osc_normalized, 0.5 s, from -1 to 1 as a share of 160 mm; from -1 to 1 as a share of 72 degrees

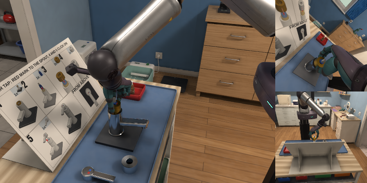R 606 14 140, 1 0 -100, -11 -99 0, 34, tips 14 22 124, 24 69 125, 7 71 126, -10 43 56, -22 42 51. Base. Camera 478 631 614, 7 -83 -56, -100 -8 0

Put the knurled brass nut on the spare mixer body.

[-0.007, -0.005, 0.001, -0.001, -0.001, -0.783, 0.61, 0.000, 0.000, 0.000, 0.000, 0.000, 0.000, 0.000, 0.000, 0.000, 0.000, 0.000, 0.000, 0.000, 0.000, 0.000, 0.000, 0.000, 0.000]
